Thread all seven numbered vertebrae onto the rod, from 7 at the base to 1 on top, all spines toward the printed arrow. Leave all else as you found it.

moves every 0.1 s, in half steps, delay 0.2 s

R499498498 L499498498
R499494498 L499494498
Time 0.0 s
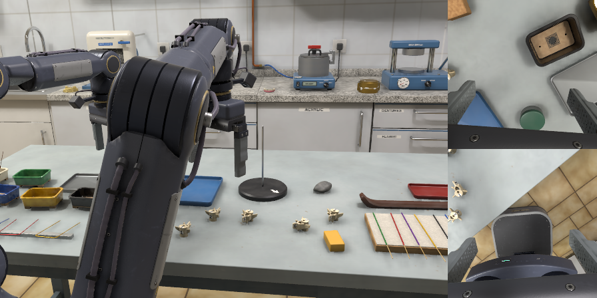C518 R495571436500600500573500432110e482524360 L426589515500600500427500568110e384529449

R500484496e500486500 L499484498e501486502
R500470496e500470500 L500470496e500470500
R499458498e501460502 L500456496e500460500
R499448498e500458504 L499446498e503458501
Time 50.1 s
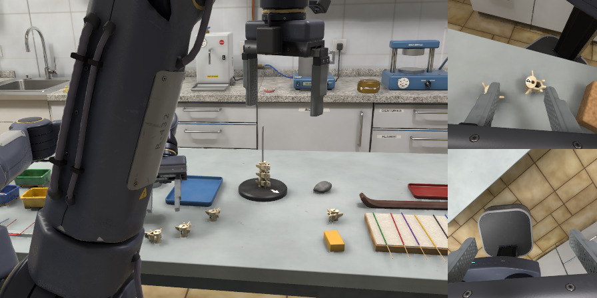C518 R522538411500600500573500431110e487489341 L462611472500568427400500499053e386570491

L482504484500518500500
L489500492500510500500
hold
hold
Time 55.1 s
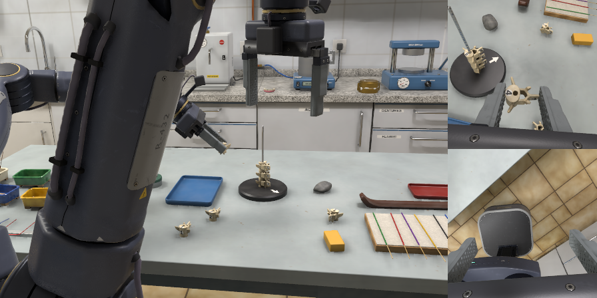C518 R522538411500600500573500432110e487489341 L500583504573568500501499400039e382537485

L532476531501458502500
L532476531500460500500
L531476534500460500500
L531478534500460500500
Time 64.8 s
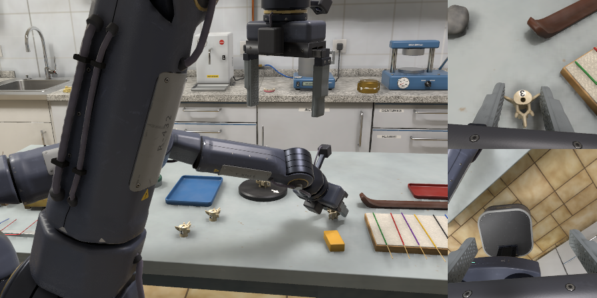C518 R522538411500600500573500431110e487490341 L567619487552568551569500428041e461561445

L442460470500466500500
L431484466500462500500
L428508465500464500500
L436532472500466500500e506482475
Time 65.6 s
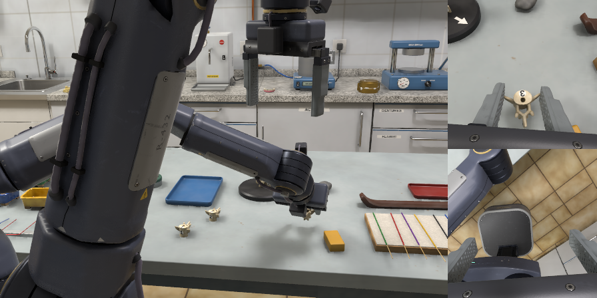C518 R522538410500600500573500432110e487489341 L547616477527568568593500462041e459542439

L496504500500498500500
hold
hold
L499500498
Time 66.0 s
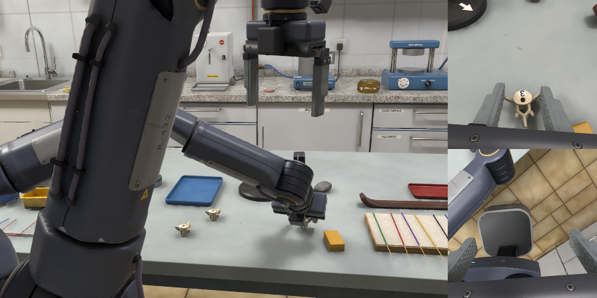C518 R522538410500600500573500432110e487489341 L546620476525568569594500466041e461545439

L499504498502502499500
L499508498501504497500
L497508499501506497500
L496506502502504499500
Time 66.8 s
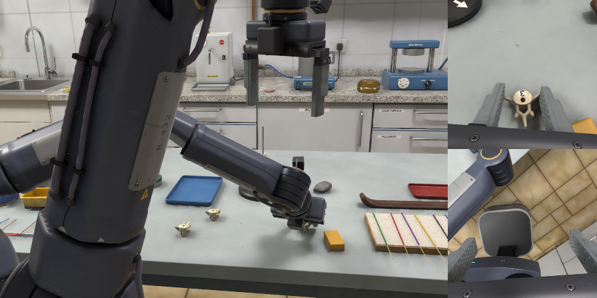C518 R522538410500600500573500431110e487489341 L546622476528567569593500462041e461545439

hold
hold
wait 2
L496484497500502500496
L495472494500504500500
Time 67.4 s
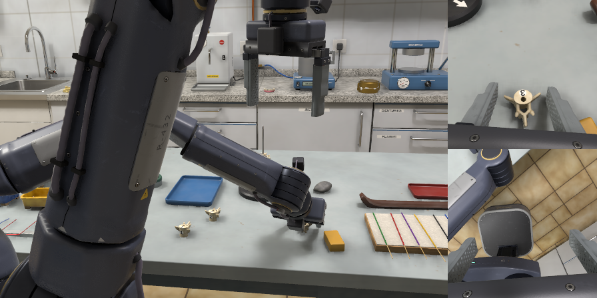C518 R522538410500600500573500432110e487489341 L546622476528567569593500462057e461545439

L493464490500510500500
L495466489500520500500
L497472495500528500500
L496486497498534501500
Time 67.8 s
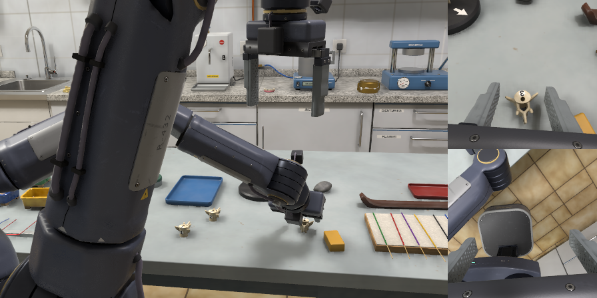C518 R522538410500600500573500432110e487489341 L546617475532567567590500457053e459541439

L498492496498538501500
L498492496500540500500
L498492496500540500500
L496492497500538500500
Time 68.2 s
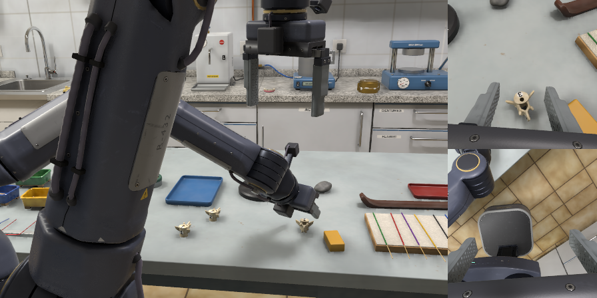C518 R522538411500600500573500432110e487489341 L546614474547568557577500436053e452533445

L496492495499538498500
L496492495499538498500
L495494498498538501500
L495494498498538501500
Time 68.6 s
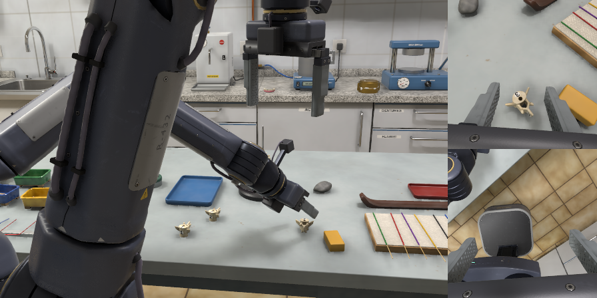C518 R522538410500600500573500432110e487489341 L545613473562567541555500417053e445529452

L494496496500538500500
L493500494500538500500
L492502497500538500500
L493502499500538500500
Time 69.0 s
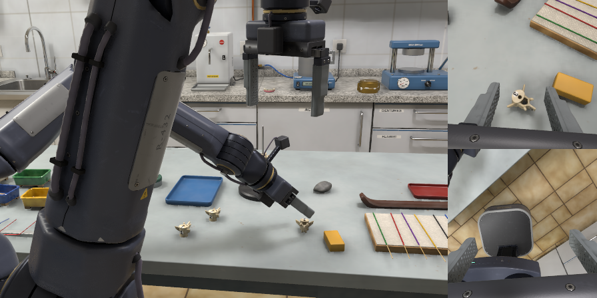C518 R522538411500600500573500432110e487489341 L545612473570568522530500405053e439528459

L492502497500540500500
L492500497500540500500
L492500497502540499500
L494500496502536499500
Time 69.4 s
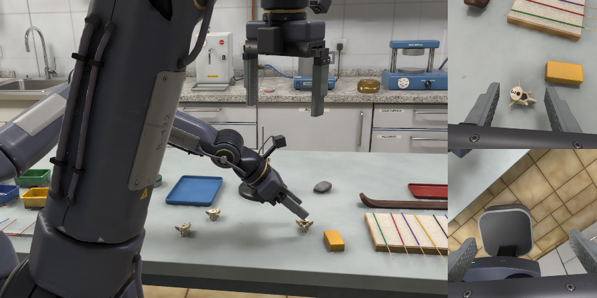C518 R522538411500600500573500432110e487489341 L543613472573568501503499400053e429540473

L495502498500528500500
L496500497500518500500
L496500497500510500500
hold
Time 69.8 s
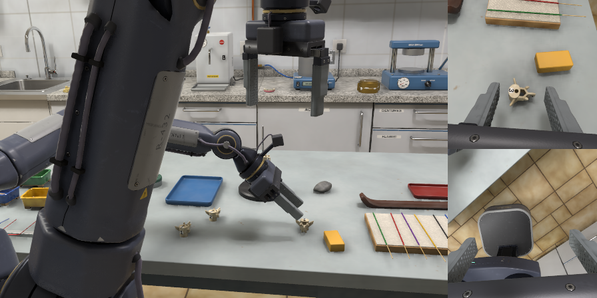C518 R522538411500600500573500432110e487489341 L542613472572568485480499402053e424556481

hold
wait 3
L501500497
hold
hold
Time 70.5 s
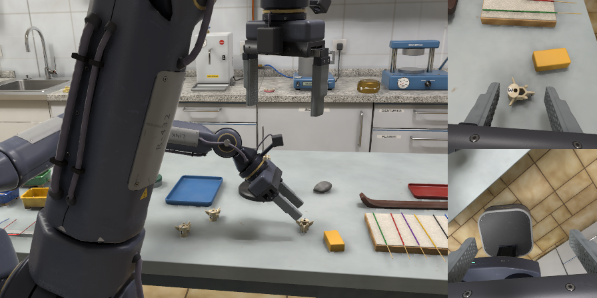C518 R522538411500600500573500432110e487489341 L542613472571568483477500403053e423559482

hold
L502506499
L507518497
L513534494
L516542492502500499460
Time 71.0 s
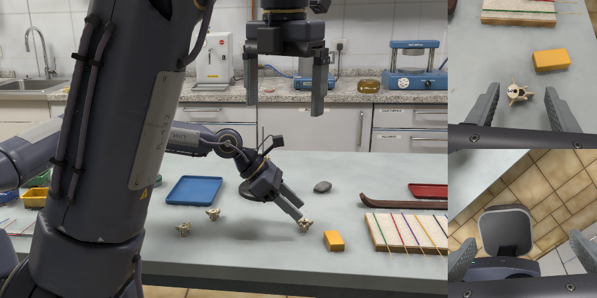C518 R522538411500600500573500431110e487489341 L543614472571568483477500403053e424559482

L514536496502500499460
L509524496500500500460
L504510498
L501502497500500500460
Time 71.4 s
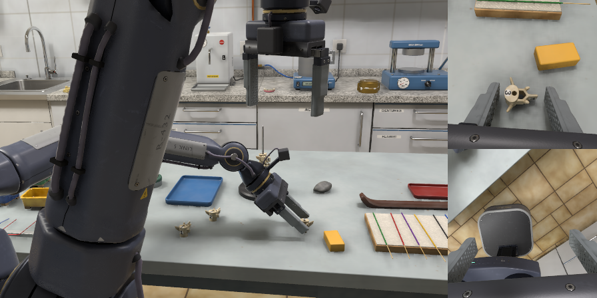C518 R522538411500600500573500431110e487489341 L546622471571568483477500403053e428565480

L497500499500500500490
L497500499500500500490
L497500499500500500490
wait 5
L498484501500498500500
L496466502500496500500
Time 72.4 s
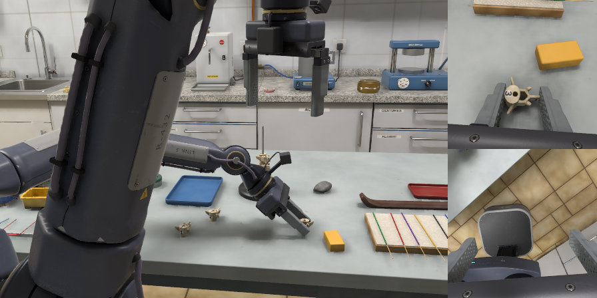C518 R522538411500600500573500431110e487489341 L547623471571568483477500403039e428566480

L490438511502490499500
L481422525500484500500
L471420542500474500500
L463426557500466500500
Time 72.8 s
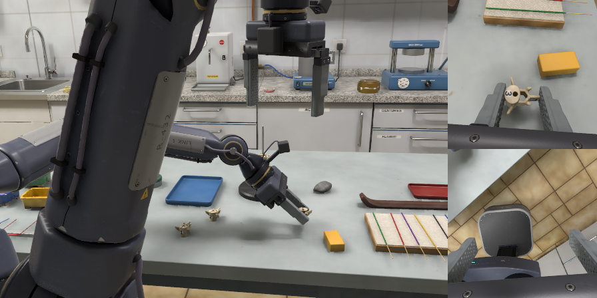C518 R522538411500600500573500432110e487489341 L545614473572568487482501402039e427560480

L455430565500462500500
L453436566500462500500
L453438570500462500500
L451440571500462500500
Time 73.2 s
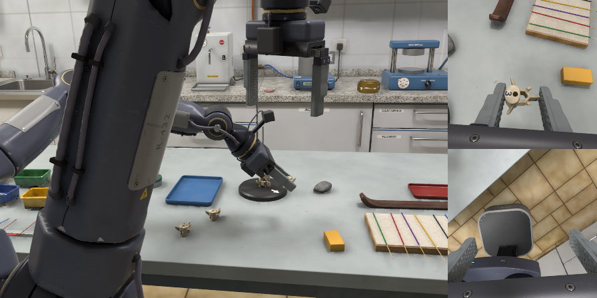C518 R522538411500600500573500431110e487489341 L537599485573568505507500400039e419543480

L451442574500460500500e478434473
L451440574500460500500
L452442573501462502500
L456442576501462502500
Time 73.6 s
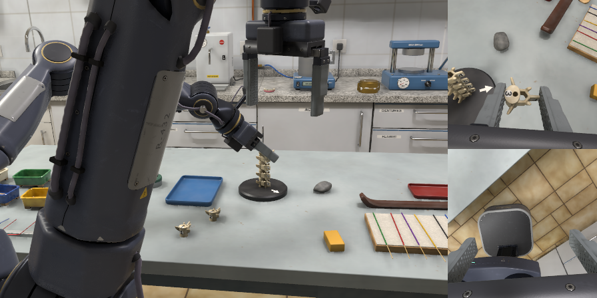C518 R522538411500600500573500432110e487489341 L528587501569568525535500406039e413527475

L466446573500464500500
L477450570500468500500
L492464554502478499500
L504480533502488499500
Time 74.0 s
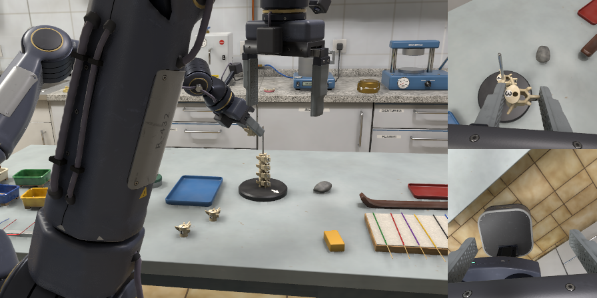C518 R522538411500600500573500431110e487489341 L520575517559568543559499419039e411520471

L504490514
L502494504500498500500
hold
hold
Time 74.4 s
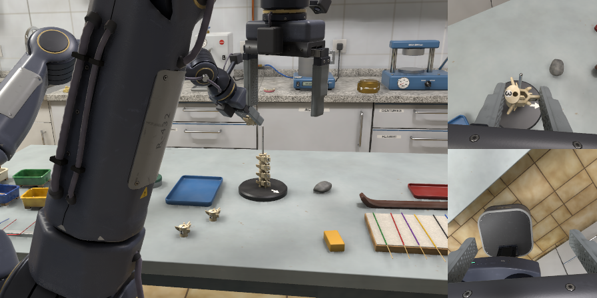C518 R522538411500600500573500432110e487489341 L520572524556568548565500424039e414521470

L512500508
L527500516
L536502521
L534502522
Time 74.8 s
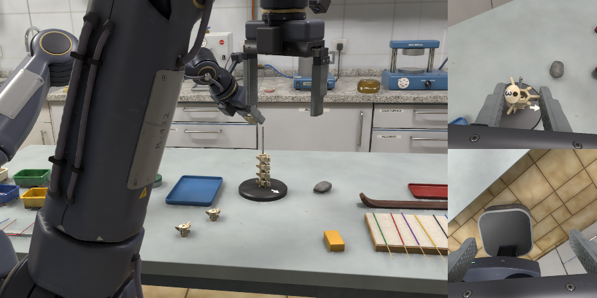C518 R522538411500600500573500432110e487489341 L522571525556568548565500424039e415522470

L525506517
L515506508502500499500
L505506502
L500506500
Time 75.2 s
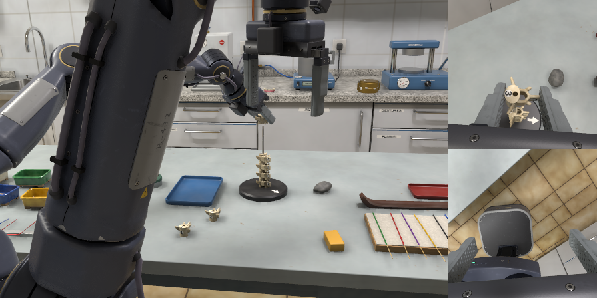C518 R522538411500600500573500432110e487489341 L529573529555568548565500424039e423529471

L497508499
L497508499
L497510499
L497512499
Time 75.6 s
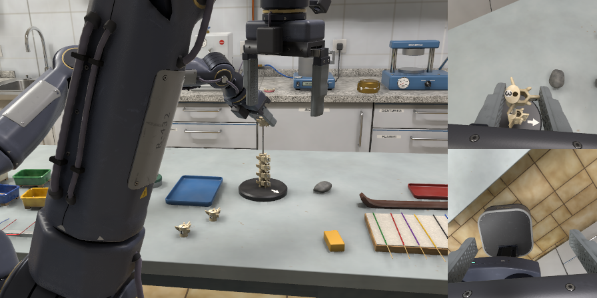C518 R522538411500600500573500432110e487489341 L529575529556568548565500424039e424530471

L500508500
hold
L499498498
hold
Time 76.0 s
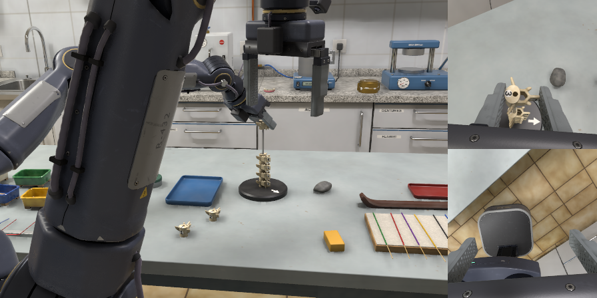C518 R522538411500600500573500431110e487489341 L529577529555568548565500424039e424530472

L499500498
L499506498
L499516498
L499530498
L499542498
L497552499
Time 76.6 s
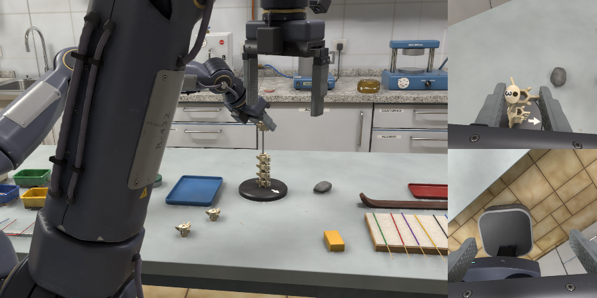C518 R522538411500600500573500432110e487489341 L529578529555568548565500424039e424531472

L497552499
L497548499
L499536498
L499522498
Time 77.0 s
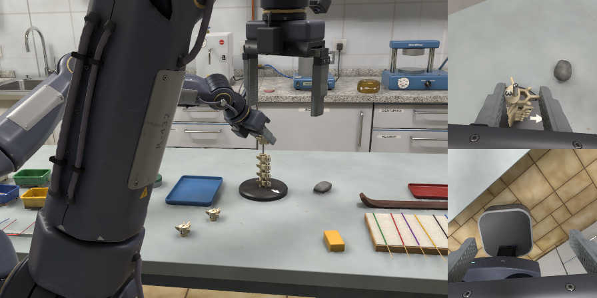C518 R522538411500600500573500431110e487489341 L529589530556568548565500424039e425534473

L499512498500500500514
hold
hold
hold
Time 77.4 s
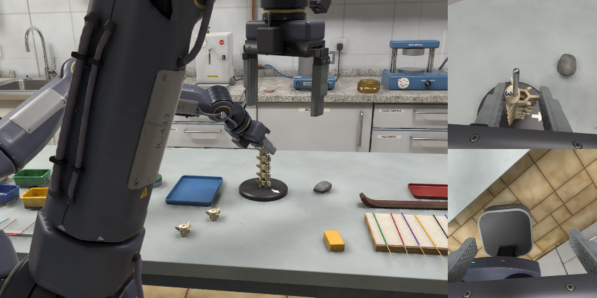C518 R522538411500600500573500432110e487489341 L529595530556568548565500424039e425536474

hold
hold
hold
hold
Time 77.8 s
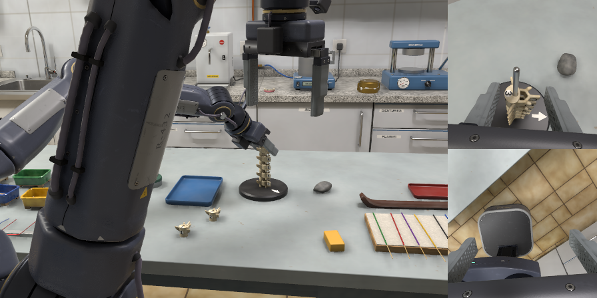C518 R522538411500600500573500432110e487489341 L529595530556568548565500424053e425536474

L486496489
L475492479500498500500
L463490469500492500500
L460492461500484500500
L463498464500474500500
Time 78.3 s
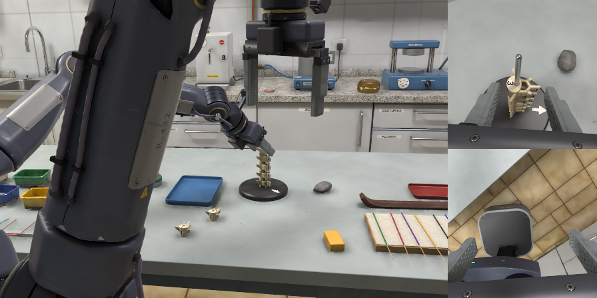C518 R522538411500600500573500432110e487489341 L526594527555568549566500425053e423533474

L471502471500466500500
L475506474500464500500e534476460
L475510474500462500500
L475510474501462502500
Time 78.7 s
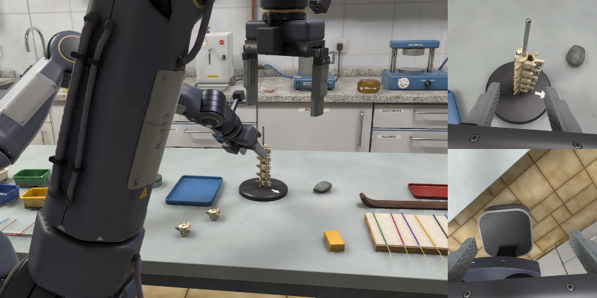C518 R522538411500600500573500431110e487489341 L519594520544568558580500440053e423523467

L477510473500460500500
L477512473500462500500
L477514473500462500500
L477514475500462500500
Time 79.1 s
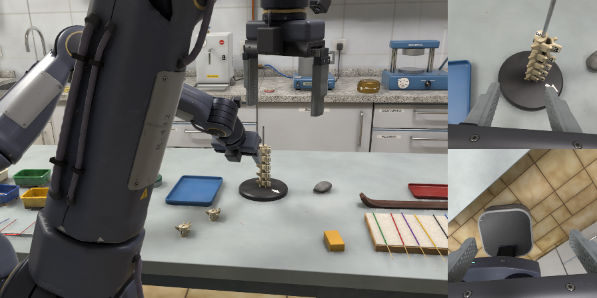C518 R522538411500600500573500432110e487489341 L514597515527568569593499464053e430520459

L479514474500462500500
L477514473501462502500
L478516473499462503500
L479516474500462500500
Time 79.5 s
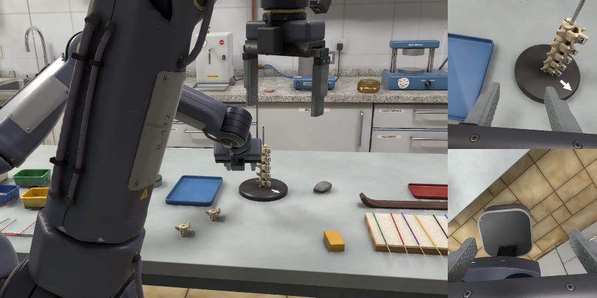C518 R522538411500600500573500432110e487489341 L510600510507568573600499492053e437522455

L479516474500462500500
L477516473500462500500
L478516473500462500500
L478516473500462500500
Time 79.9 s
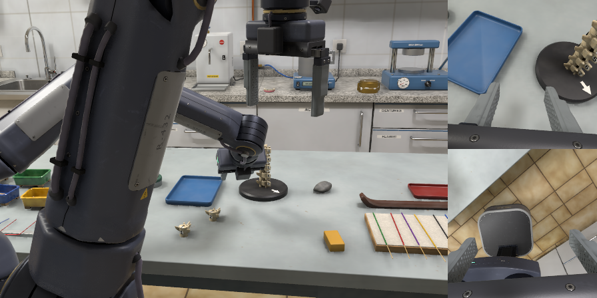C518 R522538411500600500573500431110e487489341 L505604504486568572598500519053e444526451

L479516474500464500500
L478516473500462500500
L478516473500462500500
L479516474500464500500
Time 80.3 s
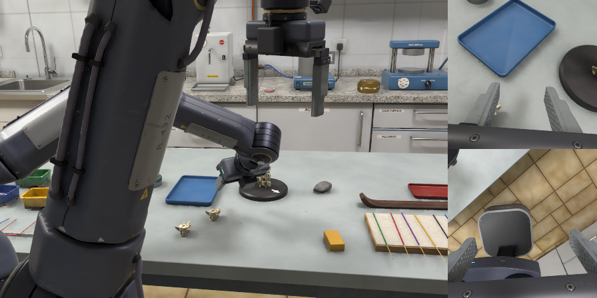C518 R522538411500600500573500432110e487489341 L501607499467568565589500546053e450533449

L479516474500464500500
L479514474500464500500
L480514476500466500500
L483510482500474500500
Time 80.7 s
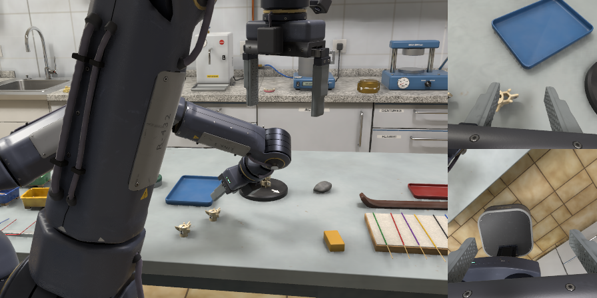C518 R522538411500600500573500432110e487489341 L497611493450568554573500568053e454540447

L488508488500482500500
L493502494
hold
hold
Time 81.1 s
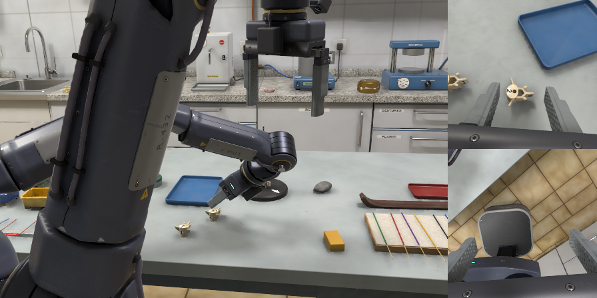C518 R522538411500600500573500432110e487489341 L495613490442568545561499580053e457545447

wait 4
L496498500
hold
hold
hold
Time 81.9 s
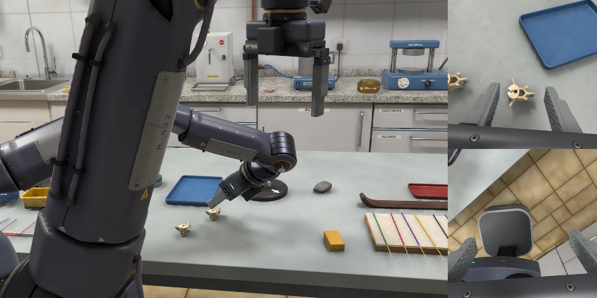C518 R522538410500600500573500432110e487489341 L494613490442568545561500580053e457546447

L496508502
L491518504
L486532509
L485540509500500500460
L484538508500500500460
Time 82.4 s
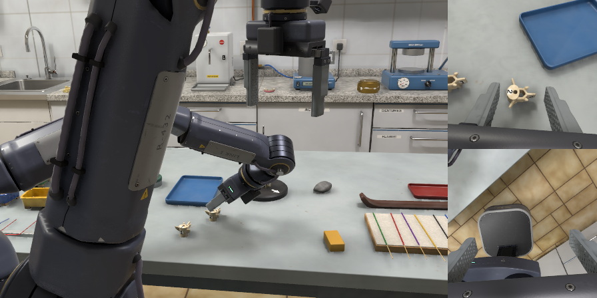C518 R522538410500600500573500432110e487489341 L493616490442568545561500580053e457546448

L489524505499500498460
L495510503
L498504501500500500460
L497502499500500500490
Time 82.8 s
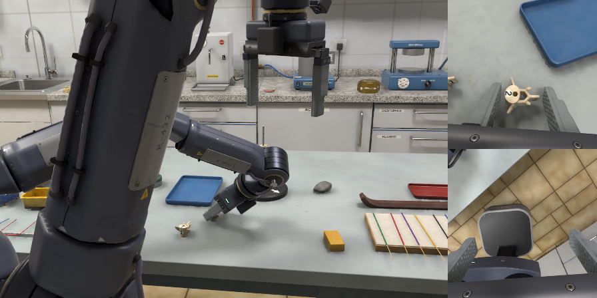C518 R522538411500600500573500432110e487489341 L491623492442568544560500580042e456549450

L497502499500500500490
L497502499500500500490
hold
hold
hold
